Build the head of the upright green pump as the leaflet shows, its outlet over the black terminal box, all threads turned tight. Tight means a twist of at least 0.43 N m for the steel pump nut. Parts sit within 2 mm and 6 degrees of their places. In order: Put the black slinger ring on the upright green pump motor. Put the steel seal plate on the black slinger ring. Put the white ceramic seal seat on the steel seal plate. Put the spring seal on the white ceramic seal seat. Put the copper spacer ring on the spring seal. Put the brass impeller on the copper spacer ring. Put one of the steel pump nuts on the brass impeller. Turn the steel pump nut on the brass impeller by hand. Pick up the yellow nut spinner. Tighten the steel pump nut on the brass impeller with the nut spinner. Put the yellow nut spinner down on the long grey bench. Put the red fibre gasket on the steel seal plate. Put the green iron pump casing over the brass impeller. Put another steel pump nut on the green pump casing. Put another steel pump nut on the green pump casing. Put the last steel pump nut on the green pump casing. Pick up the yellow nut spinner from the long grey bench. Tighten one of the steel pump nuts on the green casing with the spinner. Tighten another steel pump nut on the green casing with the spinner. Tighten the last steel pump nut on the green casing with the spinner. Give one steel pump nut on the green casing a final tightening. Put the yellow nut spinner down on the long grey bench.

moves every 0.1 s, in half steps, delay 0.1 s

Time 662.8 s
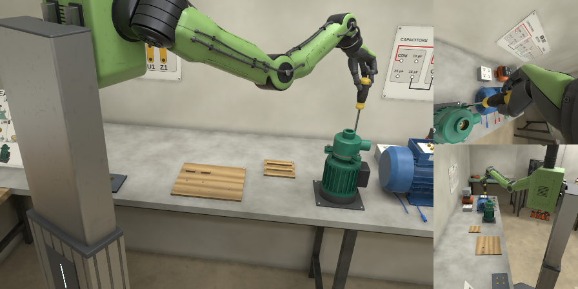C527 R616598540524594475573500568029t515525624i523569625m507569625r490540566e535574489

Rt500501500i500501500m500499500
Rt501515497i500496499m500493499r500500498
Rt502522494i499493498m499490497r500500497
Rt502521494i499490498m499490497
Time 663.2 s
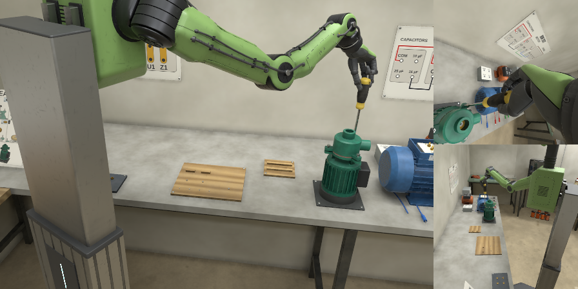C527 R616598540524594475573500568026t515527624i524568625m506569625r490541564e535574489

R500500500t502523493i498488497m499488496r500500497
Rt502526491i498486496m500486494r500500497
Rt502527490m500486494
Rt502529489i498484495m500484494r500501497
R500496500t502530489m499483494
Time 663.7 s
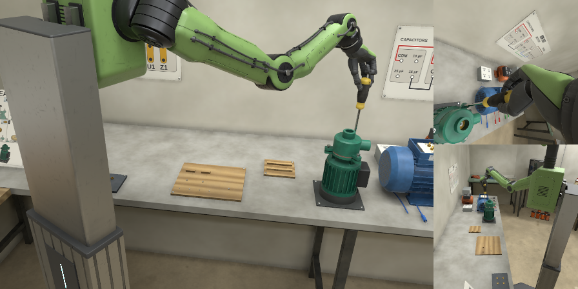C527 R616598540524594475573500568025t515528624i523567625m506568625r490541561e535574489

R500474500t502531488i498483495m499483493r500501497
R500446500t503532487r500501497
R500420500500498500500t503534485i498483494m500482492
R493410497t503537484i498481494m500481492r500501498
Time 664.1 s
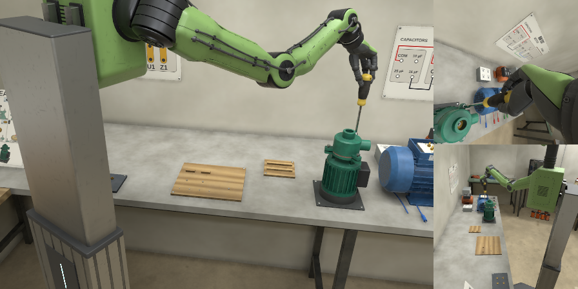C527 R616593540524594475573500568025t515527624i523566625m506568625r490542557e536571490

R463426486500502500500t504539483i498480493m499480491
R431456474500506500500
R415484465500508500500t504539482
R414494463500508500500
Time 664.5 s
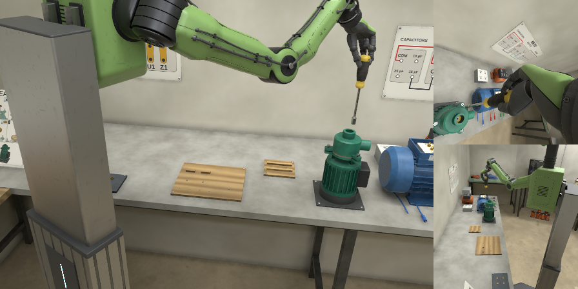C527 R609578537523594475574500568024t515528624i524566625m505568625r490543555e536571490

R427502468499506502500
R445502477
R470502489
R489502496
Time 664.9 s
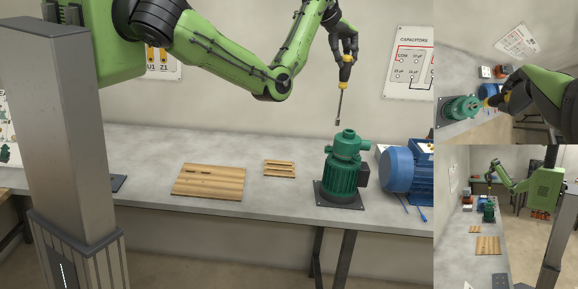C527 R594577531523594474576499565024t515528624i524566625m505568625r490543555e533580484

hold
hold
R495516502
R492534503502502501500t503538482
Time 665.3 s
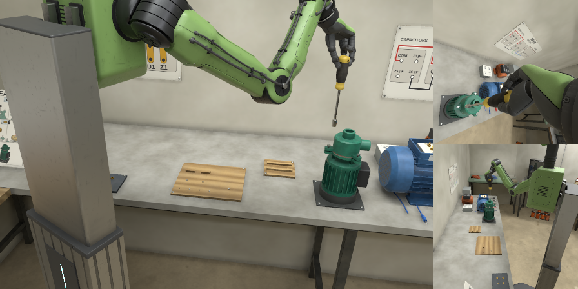C527 R592578530522594474576500564024t515528624i524566625m505568625r490543555e533581484

R495544502501504503500
R498542499
R500538500500502500500
R500532500
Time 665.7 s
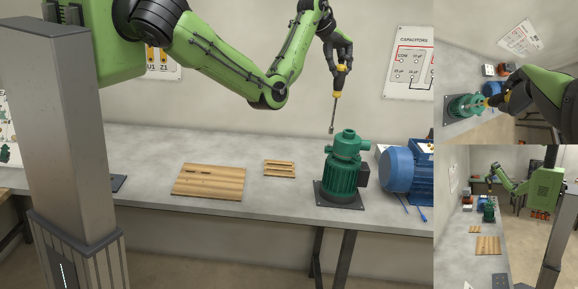C527 R591586531520594474577501563024t515528624i524566625m505568625r490543555e530585482

R500524500
R498518499
R497510501
hold
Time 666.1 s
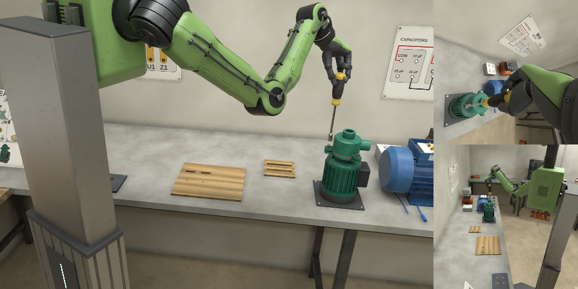C527 R592592530520594474578500563024t515528624i524566625m505568625r490543555e529588480

hold
Rt502538482m501479490
hold
R500500500
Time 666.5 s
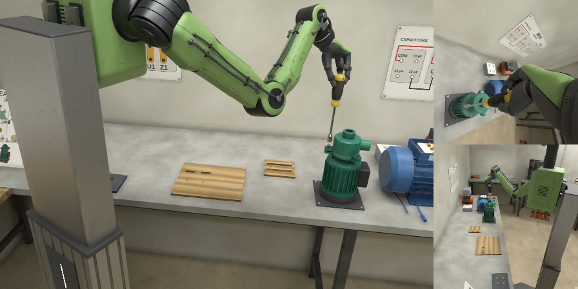C527 R591592530520594474578500563024t514528624i524566625m507568625r490543555e529588480

hold
R500504500500500500500
R500504500
R500506500t507538483m497479491
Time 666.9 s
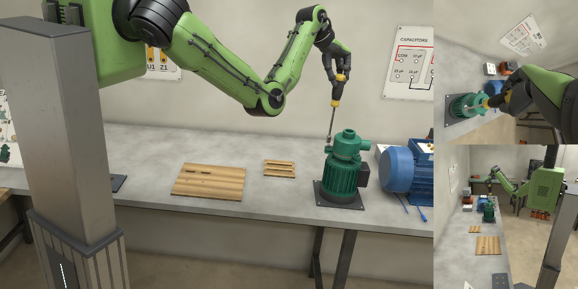C527 R592592531521594474578500563024t512528624i524565625m508569625r490543555e528589479

R502504501
hold
R499500502
hold
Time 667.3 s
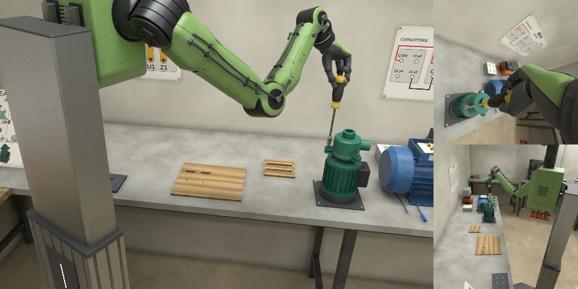C527 R592594531520594474578500563024t513528624i524565625m506568625r490543555e528589479

hold
hold
R500496500
R502492501
R501494503
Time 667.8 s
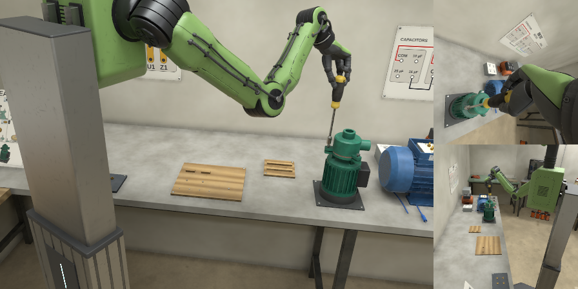C527 R592593531520594474578500563024t513528624i524565625m506568625r490543555e528589479

R501500503
R500506504500498500500t507538482m499478490
R500506504
R501504503
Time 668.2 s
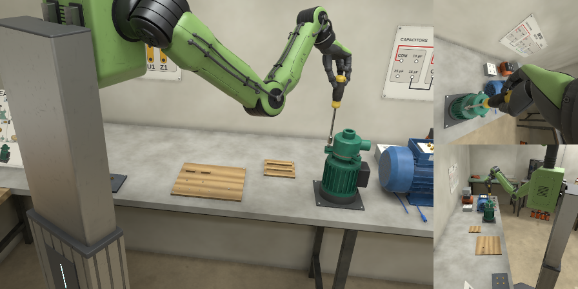C527 R592594531521594475577500564024t514528624i524565625m505568625r490543555e528589480

hold
hold
hold
R498492499
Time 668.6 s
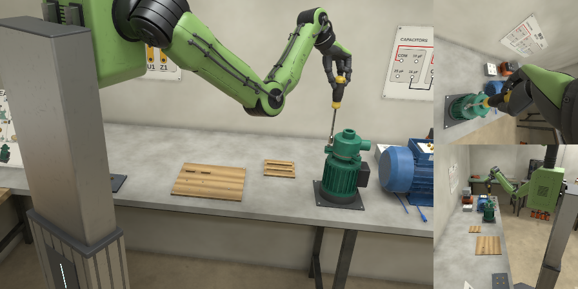C527 R593594532521594475577500564024t516528624i524566625m504567625r490543555e528589480

R498486499
R496490499
R494500498t503538482i497480492
R495506496
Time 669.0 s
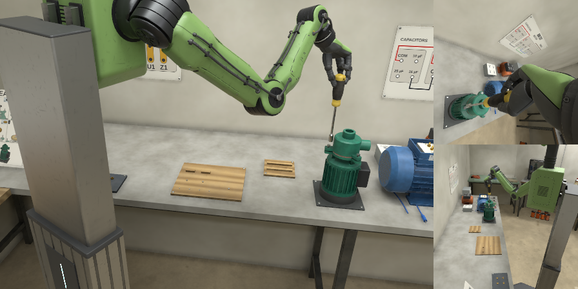C527 R592593531521594475577500564024t516528624i524566625m504567625r490543555e529588480

R495504496
R497502497
R496502499
hold
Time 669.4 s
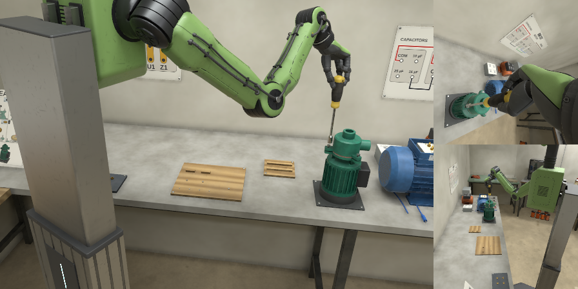C527 R591594531521594474577500564024t516528624i523566625m504567625r490543555e528589479

Rt502538482m501480490
hold
hold
R498502499500502500500
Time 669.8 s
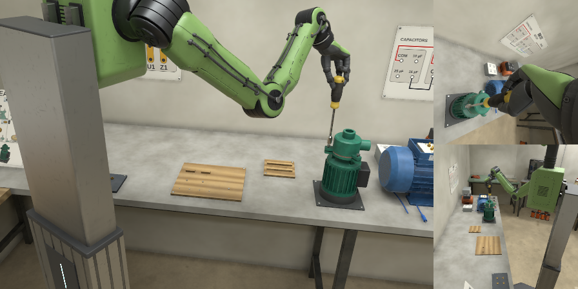C527 R591594531521594474577500564024t515527624i523566625m505567625r490543555e528589479

R497506497
R497506497
R498504499
R500504500
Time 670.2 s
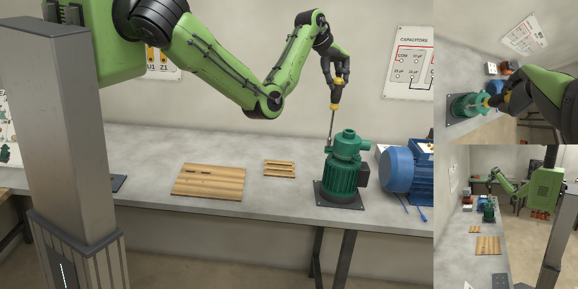C527 R591595530520595475578500563024t515527624i523566625m506567625r490543555e528590478

R499506502
hold
R498502499500500500500
hold
